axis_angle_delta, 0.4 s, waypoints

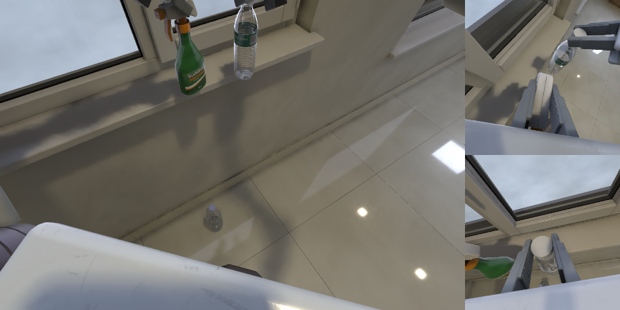R 719 134 1217, 56 61 -56, 73 -68 0, 32. L 610 241 1230, 60 -29 -75, -43 -90 0, 24. Camera 125 19 1468, 53 13 -84, 23 -97 0

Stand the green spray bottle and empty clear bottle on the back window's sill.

right position: 0.8 9.5 1.0; rotation: 0.57 -0.62 -0.54 0.3; gripper: 3.0
left position: 2.0 8.7 -1.0; rotation: 0.05 -0.11 0.99 3.1; gripper: 1.7
